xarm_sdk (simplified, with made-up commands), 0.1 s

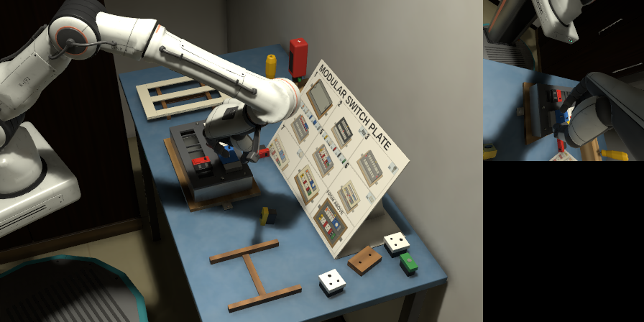R 512 -313 142, 31 15 -94, -48 88 -2, 15, tips 22 41 176, 22 92 177, 9 62 104, -14 57 93, -30 56 84. Base. Camera -160 -1231 1155, 45 59 -67, 79 -61 -1
arm.set_servo_cartesian([511.7, -312.5, 141.8, -178.8, 20.3, -150.9])
arm.set_gripper_position(92)
arm.move_thumb(21.6, 40.7, 175.7)
arm.move_index(21.8, 92.0, 177.3)
arm.move_middle(9.1, 61.7, 104.3)
arm.move_ring(-14.1, 57.4, 93.0)
arm.move_little(-30.4, 55.6, 83.6)
base.move(0.0, 0.0, 0.0)

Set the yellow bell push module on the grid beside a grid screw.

arm.set_servo_cartesian([509.0, -348.2, 130.8, -179.7, 29.4, -168.8])
arm.set_gripper_position(125)
arm.move_thumb(21.7, 37.2, 176.7)
arm.move_index(21.3, 95.7, 178.4)
arm.move_middle(9.0, 61.6, 105.4)
arm.move_ring(-14.3, 57.1, 93.4)
arm.move_little(-29.8, 55.3, 84.4)
